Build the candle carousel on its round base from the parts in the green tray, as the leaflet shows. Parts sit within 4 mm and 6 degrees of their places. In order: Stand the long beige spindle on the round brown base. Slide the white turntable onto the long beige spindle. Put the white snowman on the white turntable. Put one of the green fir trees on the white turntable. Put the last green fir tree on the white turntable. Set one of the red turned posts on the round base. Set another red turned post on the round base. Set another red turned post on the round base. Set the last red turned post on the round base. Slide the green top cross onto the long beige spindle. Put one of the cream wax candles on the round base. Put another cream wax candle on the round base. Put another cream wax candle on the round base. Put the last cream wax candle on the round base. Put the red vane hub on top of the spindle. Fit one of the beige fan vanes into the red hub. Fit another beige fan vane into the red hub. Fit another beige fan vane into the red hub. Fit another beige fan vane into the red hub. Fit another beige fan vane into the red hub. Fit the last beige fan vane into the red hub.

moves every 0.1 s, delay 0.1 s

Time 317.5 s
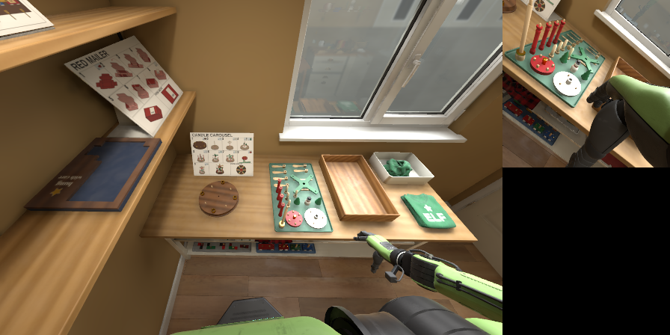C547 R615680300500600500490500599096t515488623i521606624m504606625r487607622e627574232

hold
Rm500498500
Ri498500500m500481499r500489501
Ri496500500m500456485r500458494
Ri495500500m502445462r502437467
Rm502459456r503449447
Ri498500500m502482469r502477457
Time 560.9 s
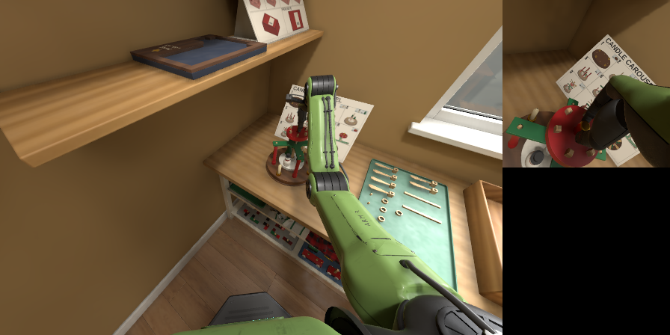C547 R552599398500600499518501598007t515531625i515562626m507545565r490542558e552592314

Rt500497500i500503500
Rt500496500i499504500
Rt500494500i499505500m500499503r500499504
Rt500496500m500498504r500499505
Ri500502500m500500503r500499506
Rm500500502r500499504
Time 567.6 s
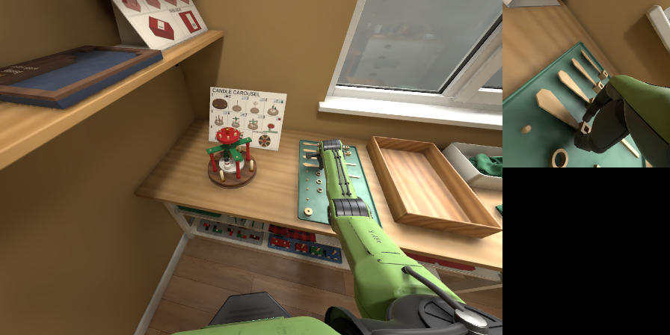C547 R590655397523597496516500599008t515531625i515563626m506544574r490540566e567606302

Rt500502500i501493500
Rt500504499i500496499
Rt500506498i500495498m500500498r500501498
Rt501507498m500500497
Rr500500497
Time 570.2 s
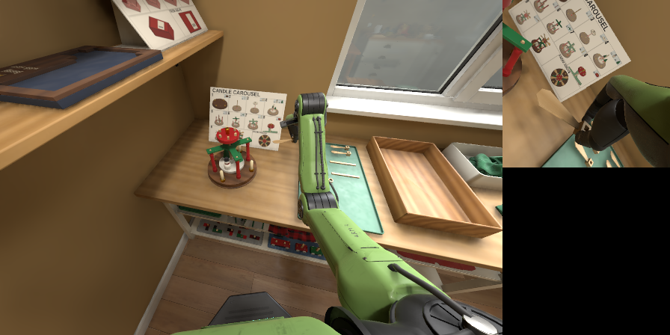C547 R541602388521597506475499597005t515532625i515561626m507544568r490541560e544602309

R463467493500488500500
R469472494500490500500
R477479495500493500500
R487488498
R495496500500499500500
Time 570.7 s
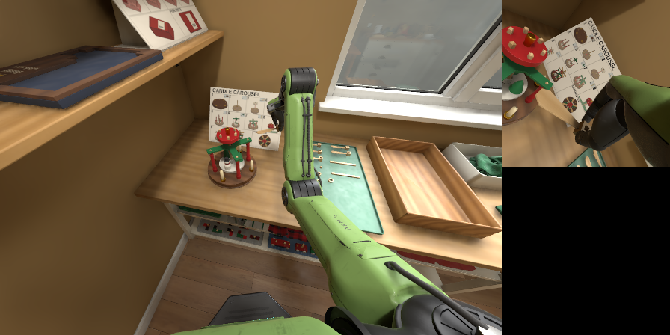C547 R526587385520597510459499591005t515532625i515561626m507544568r490541560e535594313

hold
hold
R499500499500500500500
hold
B501500504
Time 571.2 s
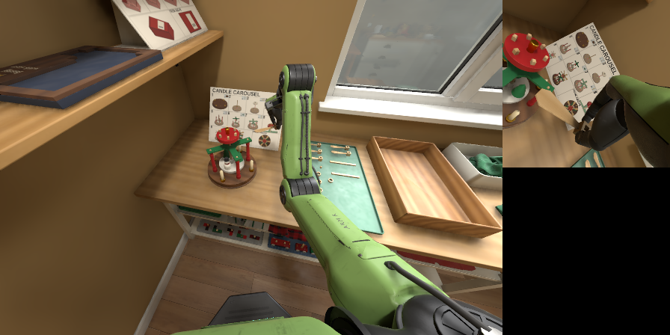C547 R525587384520598510458499591005t515532625i515561626m507544568r490541560e534594313

B502500517
B504500535
R498500501 B505500551
R497500501 B507500562
R498500501 B508500566
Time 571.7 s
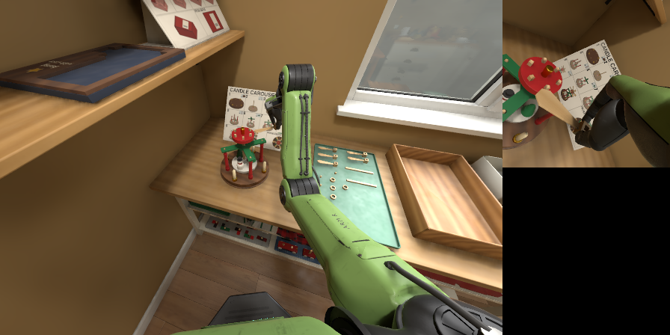C547 R524587384519598510458499591005t515532625i515561626m507544568r490541560e534594313

B507500564
B506500556
R500499499500500500500 B505500543
R501499499 B503500525
hold
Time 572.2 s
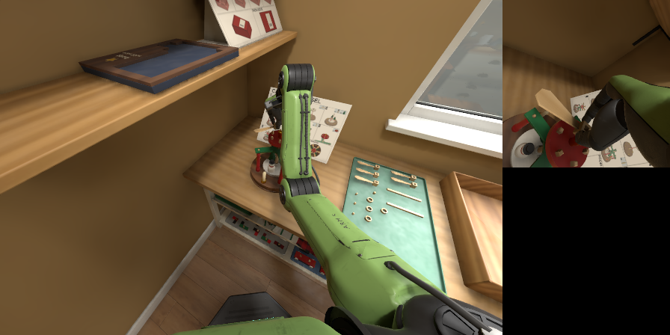C547 R525587385520598510458499591005t515532625i515561626m507544568r490541560e535594312

R502500499
hold
hold
R499500500
hold
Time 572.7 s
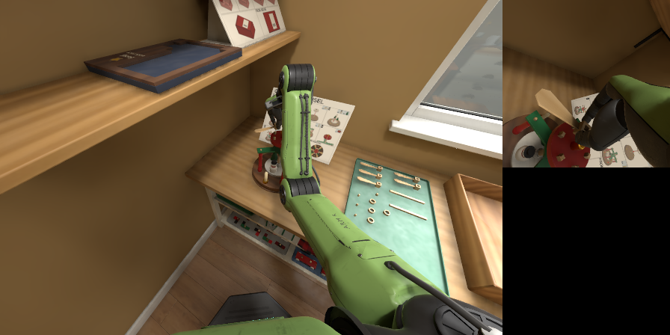C547 R525587385520598510458499591005t515532625i515561626m507544568r490541560e534594312

hold
R499509499
R497518499501500501500
R497522499
R499519499
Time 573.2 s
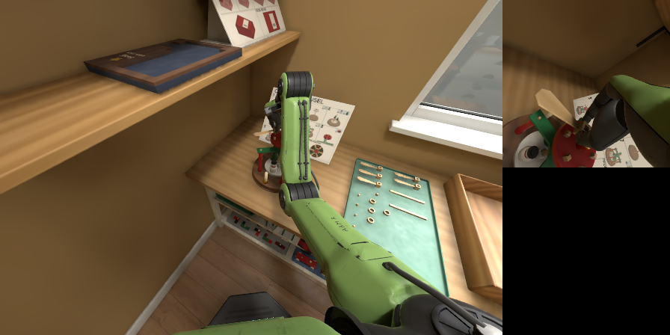C547 R524593384519598511459498591005t515532625i515561626m507544568r490541560e534599310

R500512499
hold
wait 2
R499500501500499500500
R499501501
R499504501
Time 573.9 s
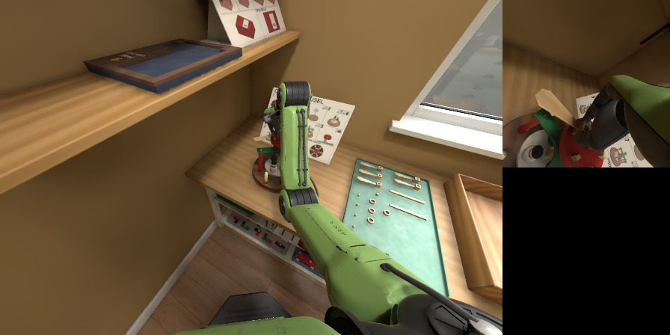C547 R524596384519598511458498591005t515532625i515561626m507544568r490541560e534601309

R500507501
R500506500
hold
hold
hold
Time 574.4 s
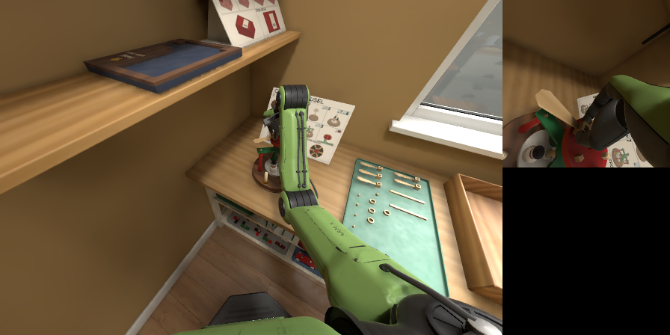C547 R524598384519598511458498591005t515532625i515561626m507544568r490541560e534602308

R500502500
R500505500
hold
hold
Rt500505498i501494498
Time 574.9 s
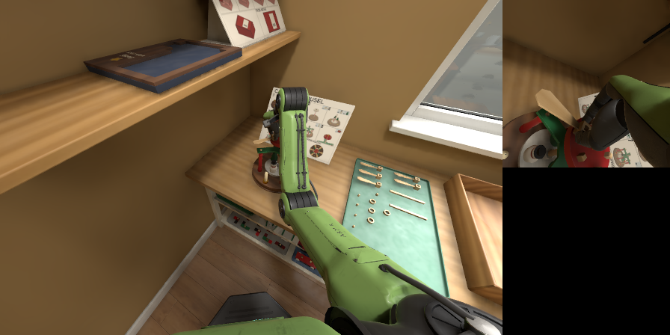C547 R524600384519598511458498591005t515532625i515561626m507544568r490541560e534603307

R500500500
Rt500504499i501496499
Rt500502500i500499500
Rt500500501i499501500
Rt500498500i499503500
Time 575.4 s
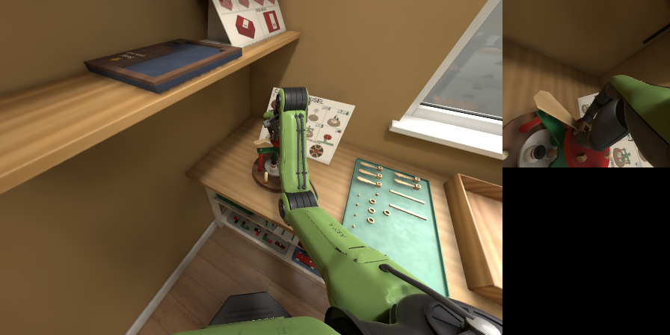C547 R524600384519598511458498591007t515531625i515562626m507544568r490541560e534603307

Rt501497500i500504500
Rt501496500i500505500
Rt500497500i500503500m500500502r500499503
Rr500499504
Rr500499504
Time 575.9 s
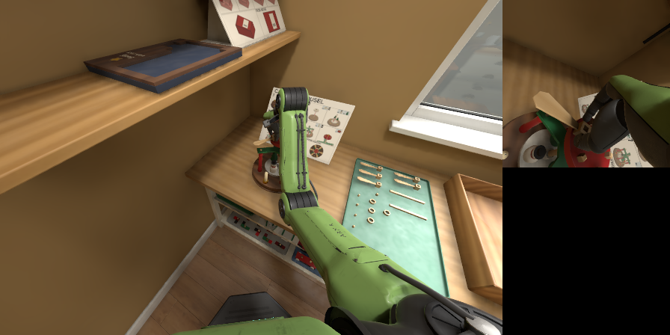C547 R524600384519598511458498591013t515527625i515567626m507544570r490540563e534603307

Rm500500502r500500503
R500499500
R500493500m500500502
R500486500m499500502
R500480500
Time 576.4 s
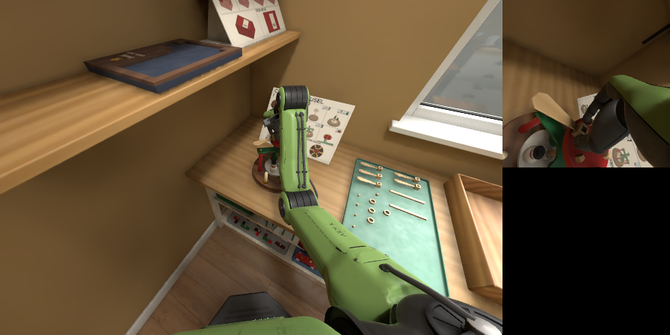C547 R524597384519598511458498591013t515527625i515567626m507544572r490540566e534601308

R500479500500500500500m500500502
R500485500
Rm500500501
hold
hold
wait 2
